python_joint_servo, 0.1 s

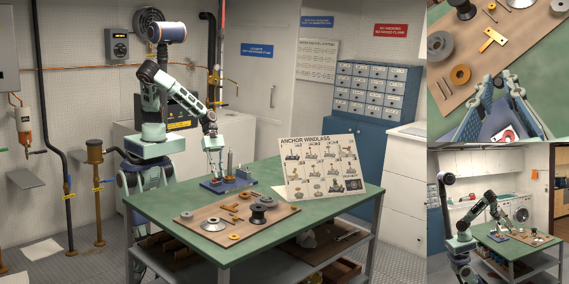R joints 44 44 66 127 74 -54 114, 556 8 976, 56 -22 -80, -37 -93 -1, 19. Torso joints 393. Base. Camera 1873 -1194 1640, -72 64 -28, 66 75 3
arm.servo_j([0.767, 0.773, 1.159, 2.225, 1.296, -0.948, 1.991])
arm.gripper.move(0.019)
torso.move(0.393)
base.move(0.000, 0.000, 0.000)

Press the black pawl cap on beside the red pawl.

arm.servo_j([0.740, 0.759, 1.164, 2.282, 1.300, -0.981, 2.073])
arm.gripper.move(0.000)
